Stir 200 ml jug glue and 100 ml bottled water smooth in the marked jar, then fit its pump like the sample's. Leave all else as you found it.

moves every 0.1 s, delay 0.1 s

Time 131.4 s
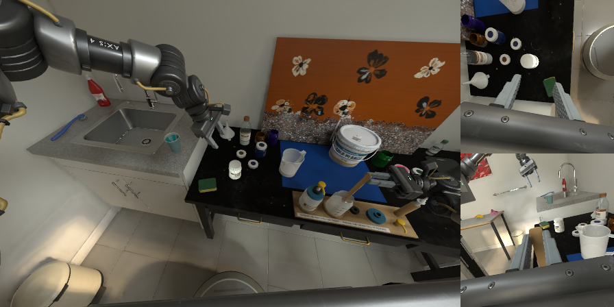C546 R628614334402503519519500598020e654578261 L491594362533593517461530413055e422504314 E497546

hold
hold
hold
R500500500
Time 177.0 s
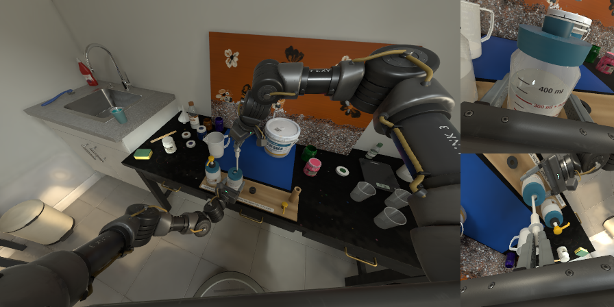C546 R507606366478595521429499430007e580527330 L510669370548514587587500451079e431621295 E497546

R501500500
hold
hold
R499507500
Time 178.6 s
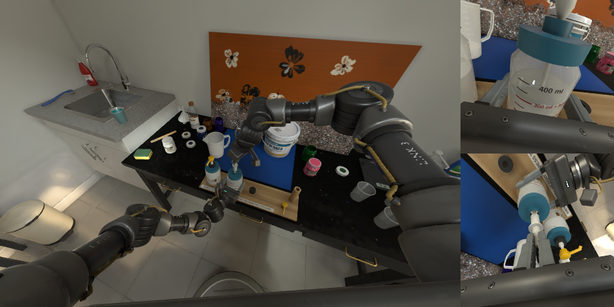C546 R507630366478595522429499430007e577544334 L510669370548514587587500452079e430621295 E497546

hold
R500499501
hold
hold
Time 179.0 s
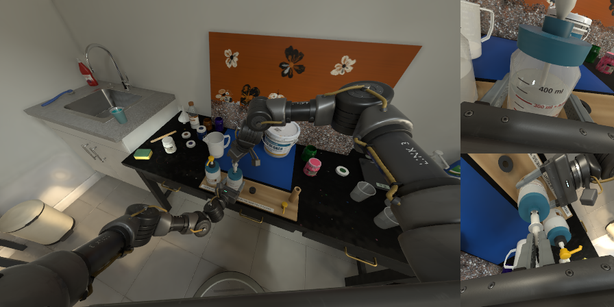C546 R507629366478595522429499430007e577544334 L510669370548514587587500452079e430621295 E497546

hold
R500504499
R500508499e501503500
R501511499e501503500
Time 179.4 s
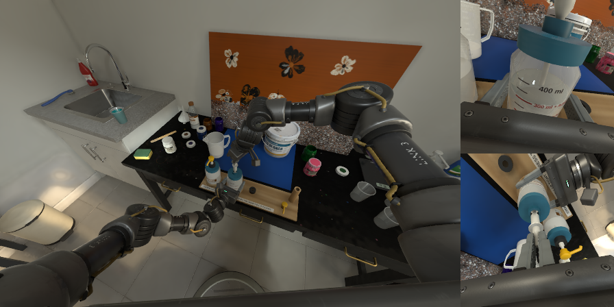C546 R507630366478595522429499430007e577544334 L510669370548514587587500452079e431621295 E497546

R500512500
R500517500
R500522499
R501520499
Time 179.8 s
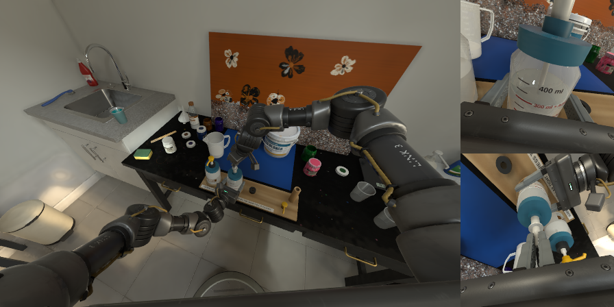C546 R507637366478595522429499430007e576547334 L510669370548514587587500452079e431621295 E497546

R500513500
hold
R500501500
hold
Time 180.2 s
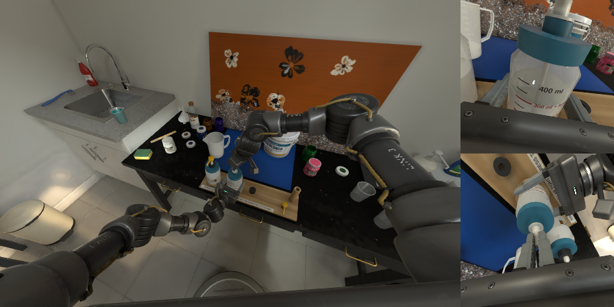C546 R507641366478595522429499430007e576551334 L510669370548514587587500452079e430621295 E497546

hold
R500500500500499500529
hold
hold
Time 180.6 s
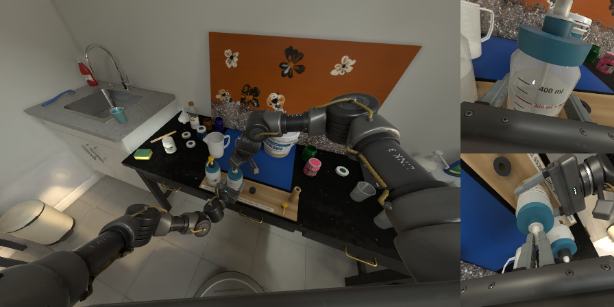C546 R507641366478595522429499429011e576551334 L510669370548514587587500452079e430621295 E497546

hold
hold
hold
hold
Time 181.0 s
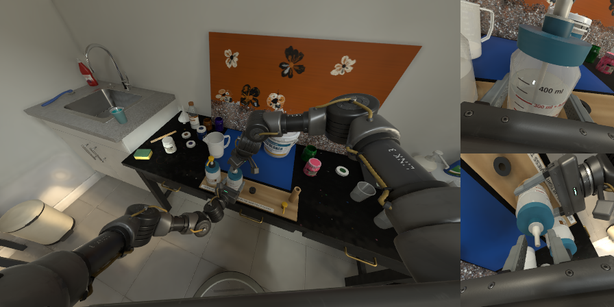C546 R507641366478595522429499429036e576551334 L510669370548514587587500452079e431621295 E497546

hold
R503489497
R508470493501498500500
R512455491503488497520e517462496
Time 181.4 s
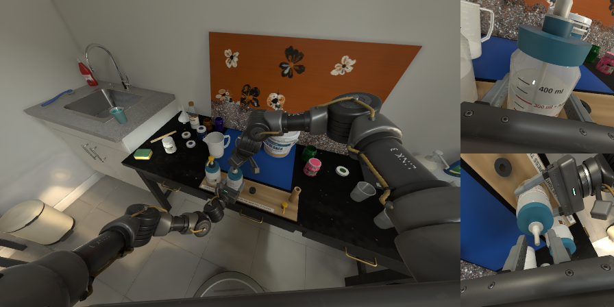C546 R508638365478595522430500429036e577550334 L510669370548514587587500452079e431621295 E497546

R515452490507472492500
R520460490511459488500
R529475488512452486500
R536491486512449486500
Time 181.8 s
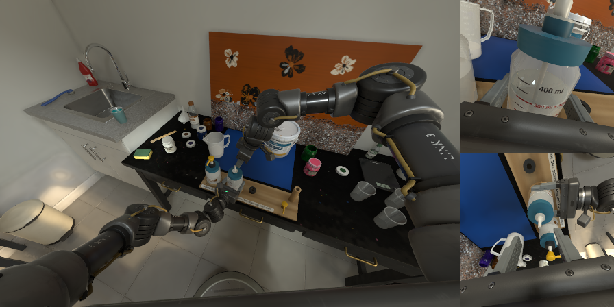C546 R515621361479595524465515408056e584535332 L510669370548514587587500451079e431621295 E497546

R538503486512448486500e530487490
R532514487513448485500
R524524490513448484500
R516533493512448484500
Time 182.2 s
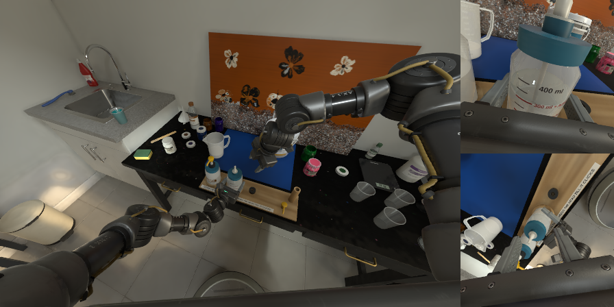C546 R528624356481595526538532413056e594530328 L510670370548514587588500452079e430621295 E497546

R511539496512447484500e501518503
R508542498512449484500e494520505
R505545498512449484500e497533505
R503548499512448484500e498540505
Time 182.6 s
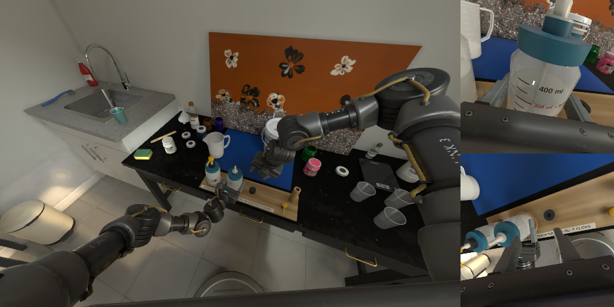C546 R533639354482594528591527467056e595536329 L510669370548514587587500452079e430621295 E497546

R503549499511448483500e500544502
R503543499510453485500e500540499
R502534499508462488500e504536497
R502521500506476492500
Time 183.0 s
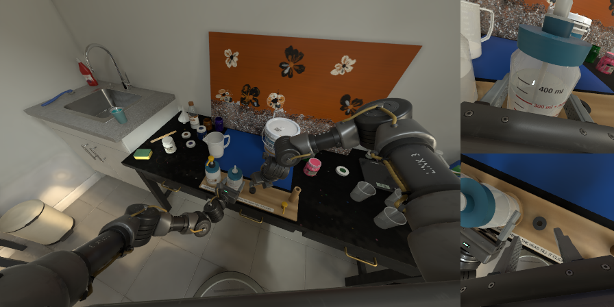C546 R534657354483594530594506535056e595553330 L510669370548514587587500452079e430621295 E497546

R501510500503489496500
hold
hold
hold
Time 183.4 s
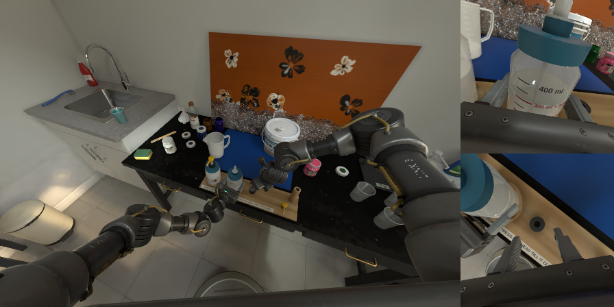C546 R534662354483594531587500549056e596558329 L510670370548514587587500452079e431621295 E497546

R499509502
R498519504
R496530507
R495533509
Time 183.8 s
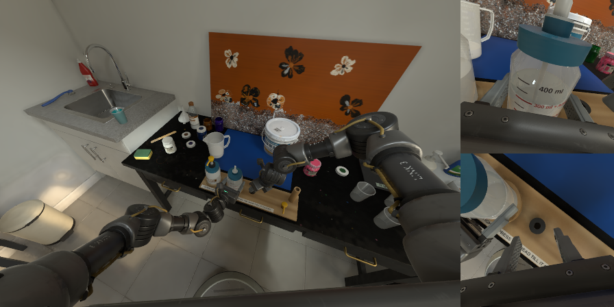C546 R533667355483594531587500549056e594561329 L510670370548514587587500452079e431621295 E497546

R495531508
R496524507
R497515505
R498509503
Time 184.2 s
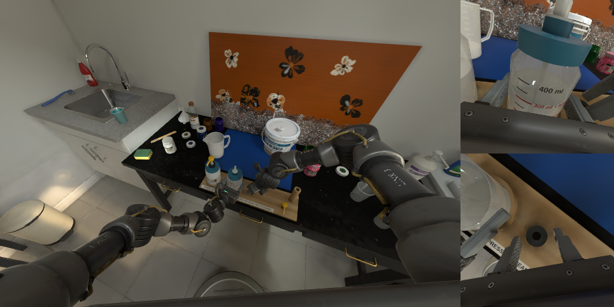C546 R532678358483594531587500549056e590571329 L510670370548514587587500452079e431621295 E497546

hold
hold
R500500500
R500500500500500500493
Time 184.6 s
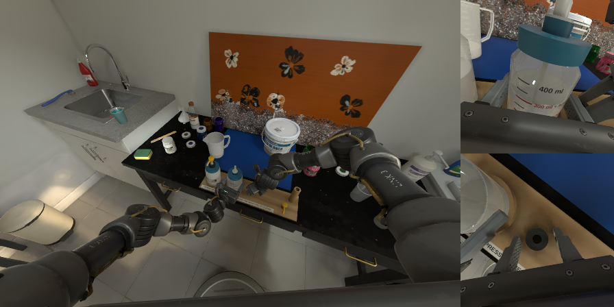C546 R531680359483594531587500549056e589572329 L510670370548514587587500452079e431621295 E497546

hold
R500500500500500500493
R500500500500500500493
R500500500500500500493
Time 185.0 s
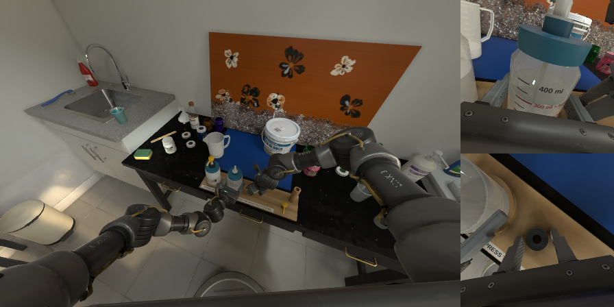C546 R531680359483594531587500549042e589573329 L510670370548514587587500452079e431621295 E497546

R500500500500500500493
R500499500500500500493
R500499500500500500493
hold
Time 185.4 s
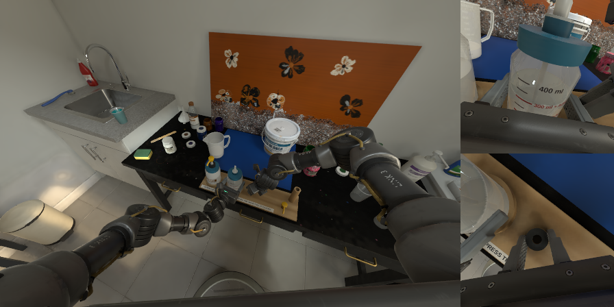C546 R531680359483594531587500549035e589573329 L510670370548514587587500452079e431621295 E497546

R500500500
R500496500
R500489500
R500481500
